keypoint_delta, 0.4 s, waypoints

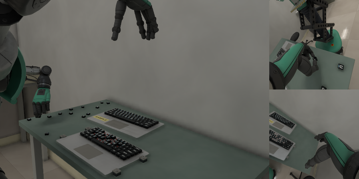R -9 46 745, 0 100 0, 72 0 69, 96, tips 15 -12 123, 21 106 124, 4 106 125, -13 107 122, -28 104 102. L -442 462 1155, 0 100 -1, -8 1 100, 4, tips 17 -32 107, 18 -59 108, 6 -43 70, -10 -41 62, -21 -40 56. Base. Camera 500, 1 26 96, 100 -2 0

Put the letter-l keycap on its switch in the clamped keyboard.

R500500500 L595495443492500491511500508t500499498i500503498m500500500r500500500l500500500 B500500500
